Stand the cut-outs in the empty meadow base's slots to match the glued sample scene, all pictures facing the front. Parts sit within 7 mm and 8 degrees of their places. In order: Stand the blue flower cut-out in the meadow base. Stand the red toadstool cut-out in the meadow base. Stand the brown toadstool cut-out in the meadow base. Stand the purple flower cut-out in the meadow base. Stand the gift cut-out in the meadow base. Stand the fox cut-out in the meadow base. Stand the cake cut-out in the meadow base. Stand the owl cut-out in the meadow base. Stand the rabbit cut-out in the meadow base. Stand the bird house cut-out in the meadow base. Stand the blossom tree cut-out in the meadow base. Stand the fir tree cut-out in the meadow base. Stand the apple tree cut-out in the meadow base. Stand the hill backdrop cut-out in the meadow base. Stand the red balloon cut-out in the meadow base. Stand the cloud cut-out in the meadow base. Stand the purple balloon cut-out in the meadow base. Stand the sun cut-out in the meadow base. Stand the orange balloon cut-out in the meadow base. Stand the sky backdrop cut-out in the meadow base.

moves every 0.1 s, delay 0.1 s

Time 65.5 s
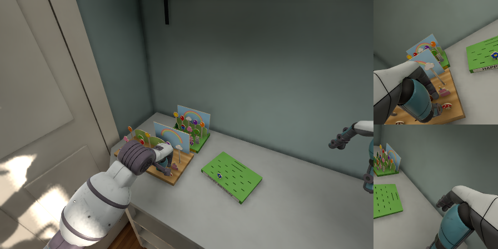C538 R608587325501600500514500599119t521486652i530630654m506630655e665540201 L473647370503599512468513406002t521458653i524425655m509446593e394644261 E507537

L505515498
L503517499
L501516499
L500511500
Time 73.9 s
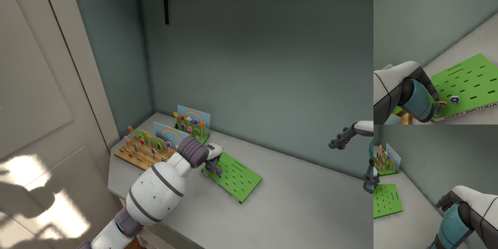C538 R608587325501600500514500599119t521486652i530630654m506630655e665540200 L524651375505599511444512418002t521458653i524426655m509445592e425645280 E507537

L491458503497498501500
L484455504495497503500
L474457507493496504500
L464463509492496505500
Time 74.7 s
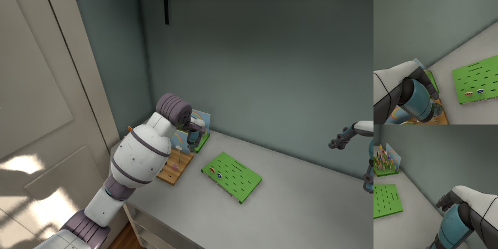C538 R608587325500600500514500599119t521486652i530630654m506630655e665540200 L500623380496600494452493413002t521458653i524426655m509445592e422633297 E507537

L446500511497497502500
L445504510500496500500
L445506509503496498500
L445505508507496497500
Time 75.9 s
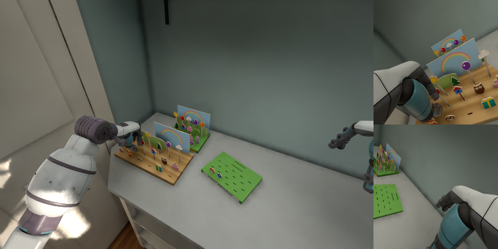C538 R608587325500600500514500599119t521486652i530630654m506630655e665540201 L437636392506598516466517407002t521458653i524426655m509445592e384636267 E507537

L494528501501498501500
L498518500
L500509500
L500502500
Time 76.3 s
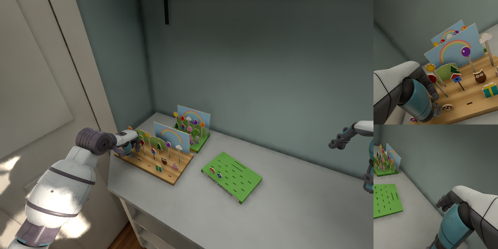C538 R608587325500600500514500599119t521486652i530630654m506630655e665540200 L434646392505598517468518407002t521458653i524426655m509445592e383639260 E507537

hold
hold
L502505499501500499500
L504510498503500499500
L504517497503500499500
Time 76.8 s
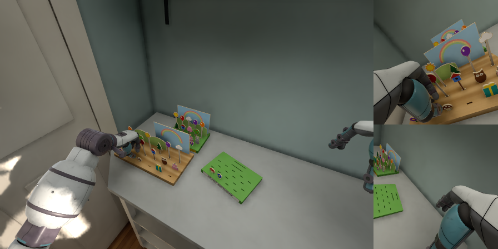C538 R608587325501600500514500599119t521486652i530630654m506630655e665540200 L434647392506598518468519407002t521458653i524426655m509445592e384640260 E507537

L503518497503500499500
L502517499
L501513499
L500507500
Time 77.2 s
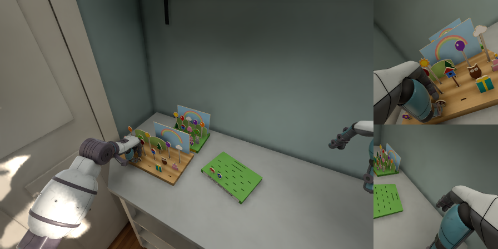C538 R608587325500600500514500599119t521486652i530630654m506630655e665540201 L435654391507597522469523408002t521458653i524426655m509445592e385642255 E507537

hold
hold
hold
Lt500497500i500503500
Lt500495500i500504500
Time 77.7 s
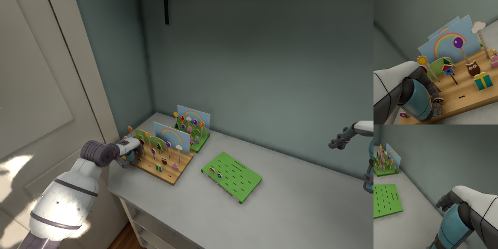C538 R608587325501600500514500599119t521486652i530630654m506630655e665540201 L435656391507597522469523408002t521458653i524426655m509445592e386643254 E507537

Li500504500
Lt500495500i501504500
Lt500496500i501505500
Lt500496500i500499500
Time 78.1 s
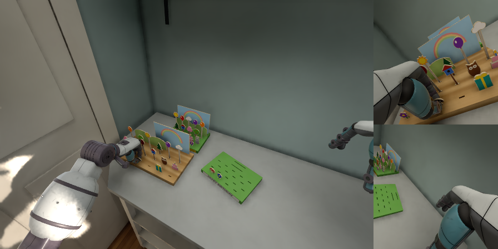C538 R608587325501600500514500599119t521486652i530630654m506630655e665540201 L435656391507597522469523408000t522453653i525430655m509445592e386643254 E507537

L500500500t500500499i500502499
Lt500496498i500506498m500500499
Lt501493497i502511497m500501496
Lt501491497i502512496
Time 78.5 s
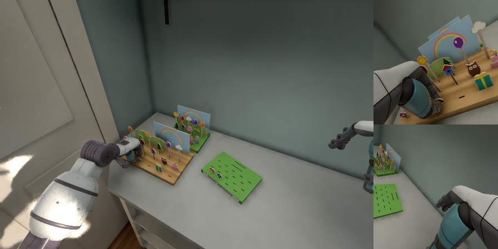C538 R608587325501600500514500599119t521486652i530630654m506630655e665540200 L435656391507597522469523408000t522451652i524431655m509445592e386643254 E507537

L500495500t501491497m500500496
L500487499m500500496
L501477499t501490497m500500496
L503469499500501500500m500500496
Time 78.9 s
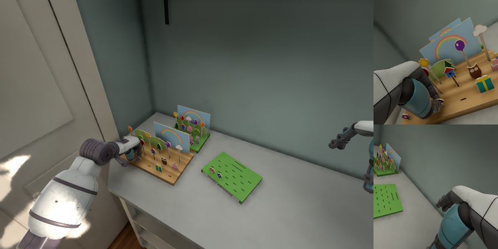C538 R608587325501600500514500599119t521486652i530630654m506630655e665540200 L435652391507597522469523408000t522451652i525433655m509446586e385642255 E507537

L511464497499502501500m500500496
L524462494499503501500m500500496
L538468489498504500500
L547480486498505500500i502511496m500499497e520504517
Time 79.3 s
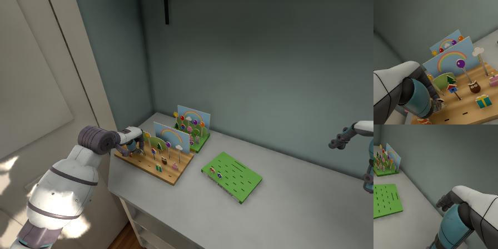C538 R608587325501600500514500599119t521486652i530630654m506630655e665540201 L442637389507598521465522409000t521450652i525432655m509446582e385640261 E507537

L553491484498505501500
L555498484499505501500
L555501484499505500500
L554501484498504500500
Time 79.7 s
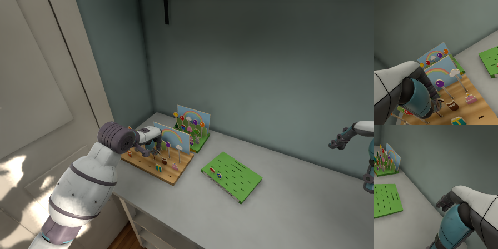C538 R608587325501600500514500599119t521486652i530630654m506630655e665539201 L464634382507598518459520411000t521450652i525433655m509445579e394642267 E507537

L554501484498504500500
L555502483499505500500
L555502483499505500500
L555502483499505501500
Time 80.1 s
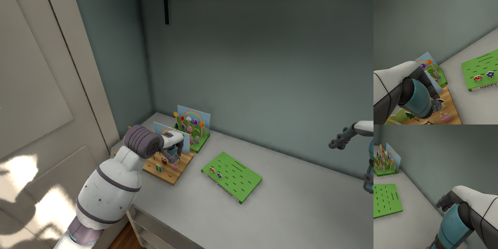C538 R608587325501600500514500599119t521486652i530630654m506630655e665539201 L487635375508598516453518413000t521450652i525433655m509445579e406645270 E507537

L555502484498505501500
L555502484498504500500
L555502483499504500500
L555502483499505500500e527499512
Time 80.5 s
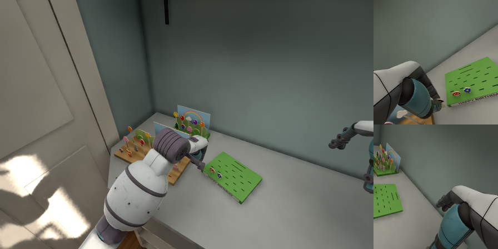C538 R608587325501600500514500599119t521486652i530630654m506630655e665539200 L510636368507599513448515416000t521450652i525433655m509445579e420647274 E507537

L553504484499505500500e515492519
L550509485499504500500e506488524
L541517487499504500500e506493515
L528525491499504500500e506500501
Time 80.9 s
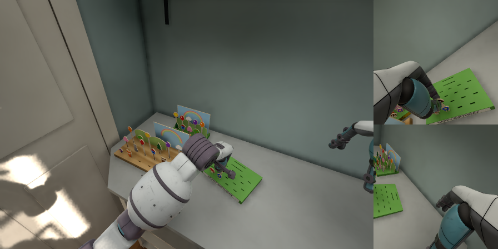C538 R608587325501600500514500599119t521486652i530630654m506630655e665539201 L532639361507599512443513419000t521450652i525433655m509445579e428645281 E507537

L516526495
L506522498
L501516499
L500507500
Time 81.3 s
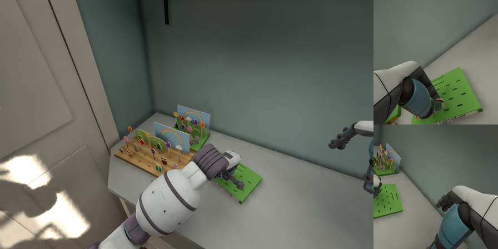C538 R608587325501600500514500599119t521486652i530630654m506630655e665540201 L538649359507599511440513421000t521450652i525433655m509445579e430646280 E507537

hold
hold
hold
L499502500501499500500
L498504499501498499500
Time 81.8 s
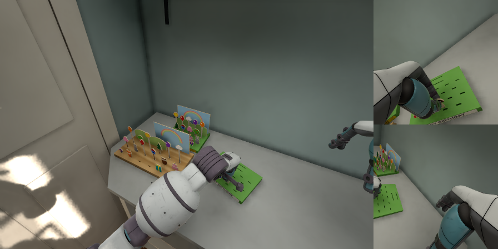C538 R608587325501600500514500599119t521486652i530630654m506630655e665540201 L538650359507599511440513421000t521450652i525433655m509445579e429646279 E507537

L498506498502498499500
L498506499502498499500
hold
L500501500
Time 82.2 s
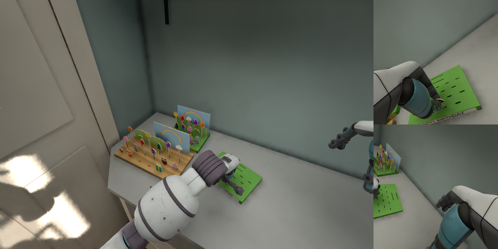C538 R608587325501600500514500599119t521486652i530630654m506630655e665540201 L538652359508599513443515420000t521450652i525433655m509445579e428647276 E507537

hold
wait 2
L500501501
L501502501
L501503501
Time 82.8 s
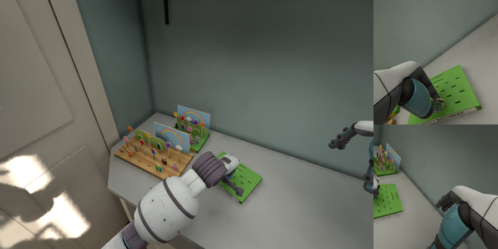C538 R608587325501600500514500599119t521486652i530630654m506630655e665540201 L538652359508599513443516419000t521450652i525433655m509445579e428648276 E507537

L501504501
L501505501
L500505500
L500505499
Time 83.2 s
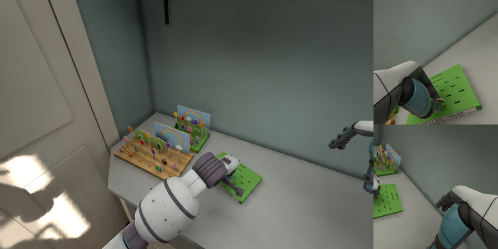C538 R608587325501600500514500599119t521486652i530630654m506630655e665540201 L538653359508599513443516419000t521450652i525433655m509445579e429648275 E507537

L500506500
L500505500
L500503500
L500501500
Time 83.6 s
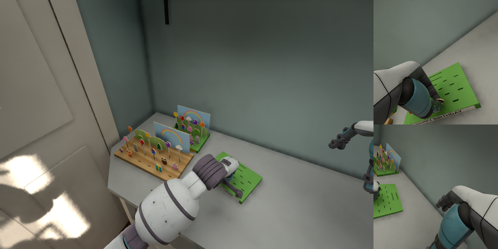C538 R608587325501600500514500599119t521486652i530630654m506630655e665540201 L538656359508599513443516419000t521450652i525433655m509445579e428648274 E507537

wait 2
Lt501494498i501506498
Lt500499500i500501500
Lt500501500i500499500
hold
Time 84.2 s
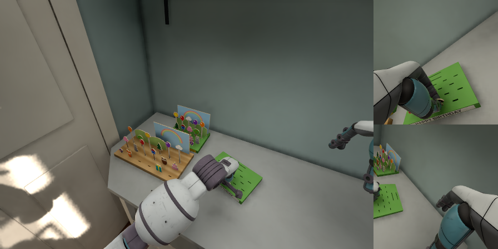C538 R608587325501600500514500599119t521486652i530630654m506630655e665540201 L538656359508599513443516419000t521451653i525432655m509445579e428648274 E507537

Lt500501500i500499500
Lt500501500i500499500
Lt500504500i499496500
Lt500504500
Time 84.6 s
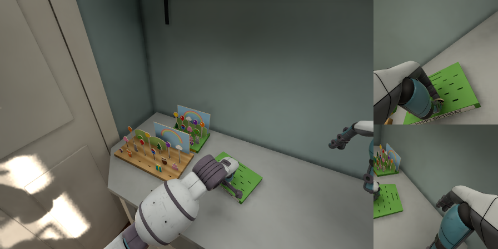C538 R608587325501600500514500599119t521486652i530630654m506630655e665540201 L538656359508599513443516419000t521452653i525430655m509445579e428648274 E507537

Lm500500502
Lt500503500i500498500
Lm500501509
Li500499500m500501506
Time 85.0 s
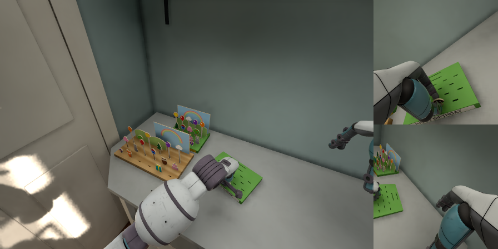C538 R608587325501600500514500599119t521486652i530630654m506630655e665540201 L538656359508599513443516419000t521456653i524427655m509445581e428648274 E507537

Lm500500504
Lm500501504
L500497500m500501505
L500490500
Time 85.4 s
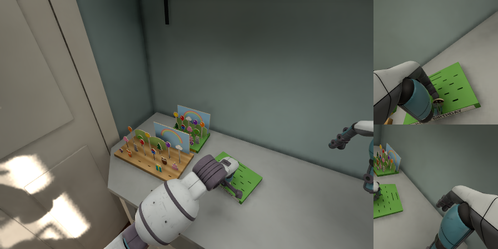C538 R608587325501600500514500599119t521486652i530630654m506630655e665540201 L538656359508599513443516419001t521458653i524426655m509446588e428648274 E507537

L499481500500499500500m500499503
L498472501
L493465503499499500500
L483458506498498501500
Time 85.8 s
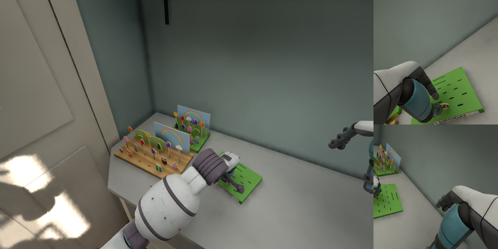C538 R608587325501600500514500599119t521486652i530630654m506630655e665540201 L537647360508599514444516419001t521458653i524426655m509446592e430647276 E507537

L471460511497498502500e491485524
L461467516496498503500
L452477519494497504500t500501501
L448486520492497505500
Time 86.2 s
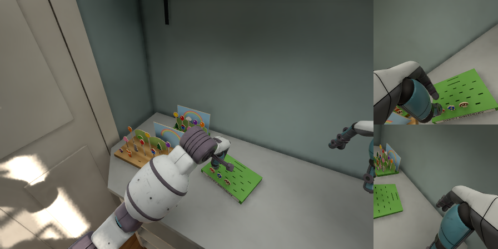C538 R608587325500600500514500599119t521486652i530630654m506630655e665540201 L527633364506599510446512417002t521458653i524426655m509446592e426642285 E507537

L447491521492497505500
L447495522492497505500
L447496521493497505500
L446495521493497504500
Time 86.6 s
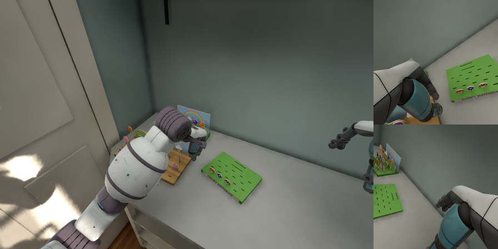C538 R608587325500600500514500599119t521486652i530630654m506630655e665540201 L502628373498600498450498414003t521459654i524426655m509446592e416636291 E507537

L445496521494498504500
L446496521496498503500
L446496520498497501500
L446496519500497500500
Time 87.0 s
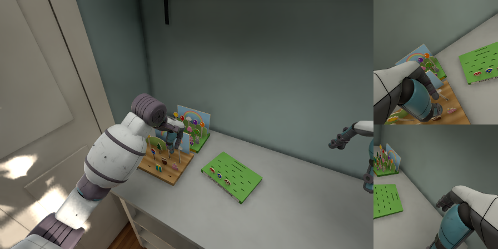C538 R608587325500600500514500599119t521486652i530630654m506630655e665540200 L479626381494599491453489412003t521459654i524426655m509446592e405630294 E507537

L445496519502497499500
L445495519504497499500
L445496518506497498500
L445496518507497497500
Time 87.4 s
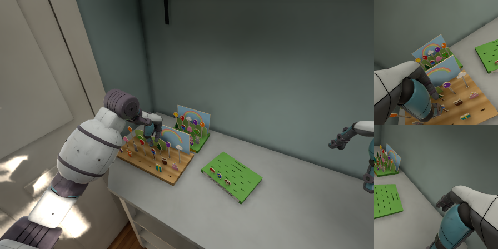C538 R608587325500600500514500599119t521486652i530630654m506630655e665540200 L456624389497600494456493410003t521459654i524426655m509446592e392627291 E507537

L445497518508497496500
L445497518509497496500
L445501517509497497500
L446506517509497497500
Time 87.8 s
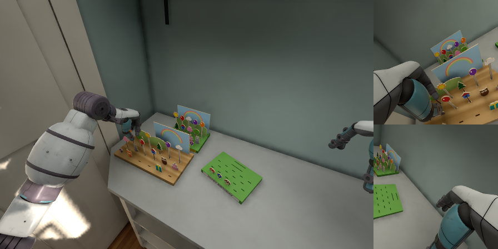C538 R608587325500600500514500599119t521486652i530630654m506630655e665540200 L433623398502600506460506409003t521459654i524426655m509446592e381625283 E507537

L448516517507497497500
L453526515506497498500
L463534512504497499500e498509482
L476539508503498500500
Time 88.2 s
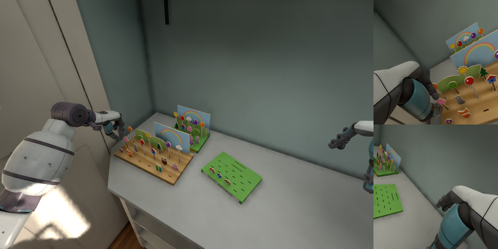C538 R608587325500600500514500599119t521486652i530630654m506630655e665540200 L412630405506599515464516408003t521459654i524426655m509446592e373625274 E507537

L488537505502498500500
L496530502
L499520500
L500509500
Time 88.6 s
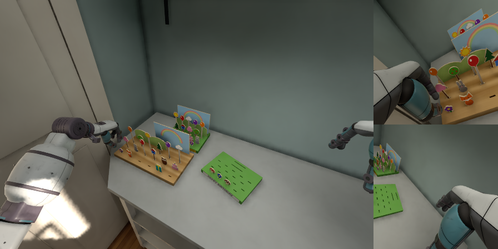C538 R608587325500600500514500599119t521486652i530630654m506630655e665540200 L407644407506598517466518408003t521459654i524426655m509446592e374630268 E507537

hold
hold
L503506500499499500500
L506511499
L506517499500499500500
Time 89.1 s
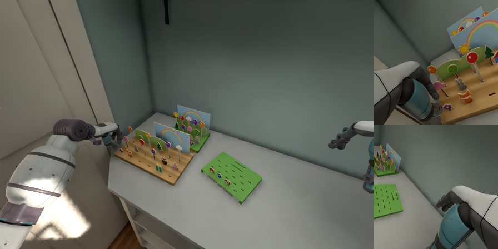C538 R608587325501600500514500599119t521486652i530630654m506630655e665540201 L408646407506598517467518407003t521459654i524426655m509446592e375630268 E507537

L504519500
L502518500
L501513500
L500507500
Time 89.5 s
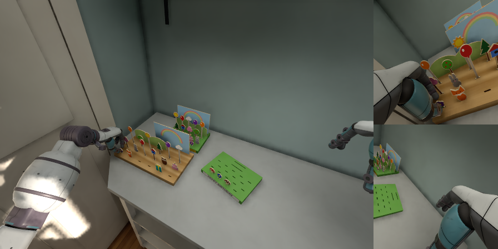C538 R608587325501600500514500599119t521486652i530630654m506630655e665540201 L409654407505598517467518407003t521459654i524426655m509446592e377633266 E507537

hold
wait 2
Lt500497500i500501500
Lt500494500i500505500
Lt500494500
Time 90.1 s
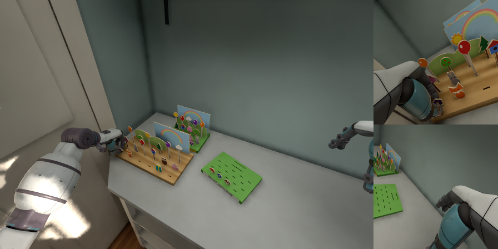C538 R608587325501600500514500599119t521486652i530630654m506630655e665540201 L409655407505598517467518407002t521458654i524426655m509446592e378633266 E507537

Lt501494500i501505500
Lt501494500i501505500
Li500505500
Lt500496498i500504498
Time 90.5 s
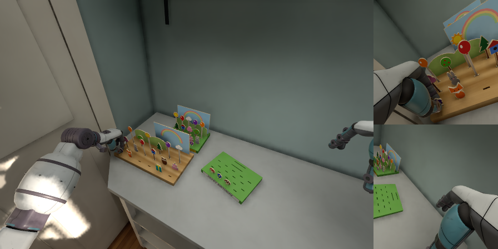C538 R608587325501600500514500599119t521486652i530630654m506630655e665540201 L409655407505598517467518407000t521452654i525431655m509446592e378633266 E507537

Lt501491496i502509496m500500496
Lt501487495i502512495
Lt501488496i502511496m500500496
Lm500500496
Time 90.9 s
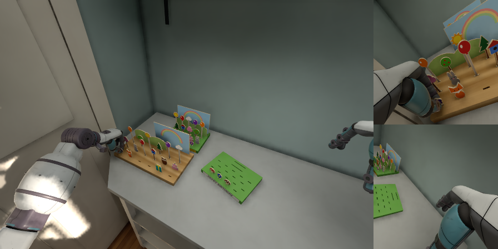C538 R608587325501600500514500599119t521486652i530630654m506630655e665540201 L409655407505598517467518407000t521450653i525432655m509446589e378633266 E507537

Li502511496m500500496
L500498500m500500496
L500492500m500500496
L500483500
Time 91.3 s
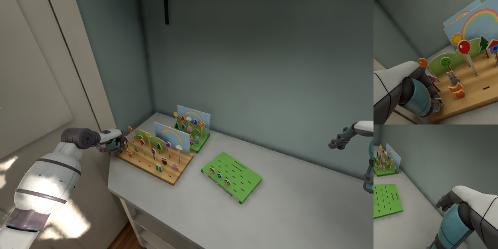C538 R608587325501600500514500599119t521486652i530630654m506630655e665540201 L409655407505598517467518407000t521450653i525432655m509446585e378633266 E507537

L501473500m500500496
L503466499499501500500
L509459497499502500500
L516456494499503500500t502488496m500499498e498492514
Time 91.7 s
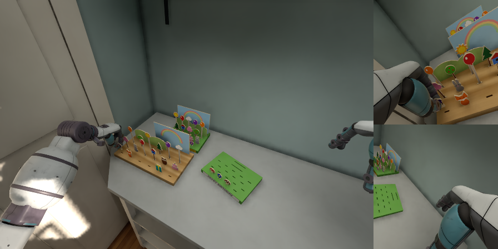C538 R608587325501600500514500599119t521486652i530630654m506630655e665540201 L410645406505598517467518407000t521450653i525432655m509446580e376631268 E507537

L527459490500503500500
L538466485499503500500
L546476482499503500500
L550487481499503500500
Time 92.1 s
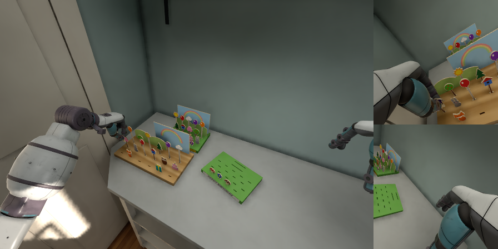C538 R608587325501600500514500599119t521486652i530630654m506630655e665540200 L421628402506599516463517409000t521450653i525432655m509445579e376628273 E507537

L551497480499503500500
L552501480499504500500
L551505480499504500500
L551507480499503500500e524514500
